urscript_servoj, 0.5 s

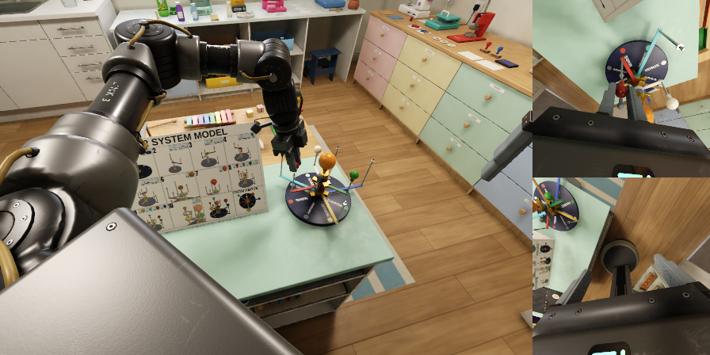R joints 156 10 -133 109 -42 53 -173, 441 -120 471, 0 0 -100, 0 -100 0, 110. L joints 97 43 -103 98 -68 9 64, 556 265 197, 7 -25 -97, 99 14 3, 20. Torso joints 747. Base. Head 36 48. Camera 114 47 681, 54 39 -74, 59 -81 0
servoj([2.7149, 0.1708, -2.3162, 1.9022, -0.7378, 0.9168, -3.0179]) # right
rq_move(0) # right
servoj([1.7002, 0.7523, -1.7900, 1.7103, -1.1786, 0.1617, 1.1208]) # left
rq_move(208) # left
set_torso([0.747])
set_base([0.000, 0.000, 0.0000])
set_head([0.6288, 0.8386])

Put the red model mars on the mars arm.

servoj([1.6765, 0.7532, -1.7938, 1.7066, -1.1628, 0.1441, 1.1122]) # left
rq_move(232) # left
set_base([0.000, 0.000, -0.0002])
